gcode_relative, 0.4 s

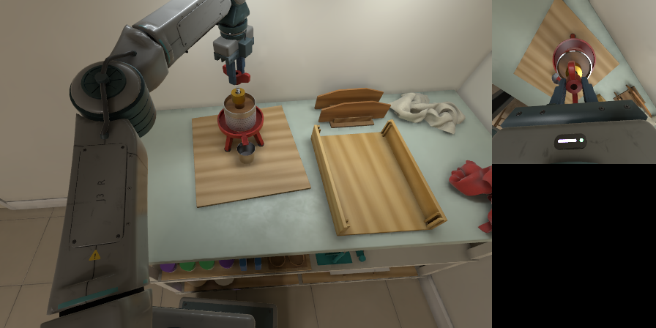R 739 -50 1038, -1 1 -100, 86 -51 -1, 29. Camera 151 -135 1470, 56 7 -83, 7 -100 -4

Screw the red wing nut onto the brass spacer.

G91 G1 X-1.2 Y-1.0 Z-18.6 A0.0 B0.0 C-3.5 S0.0
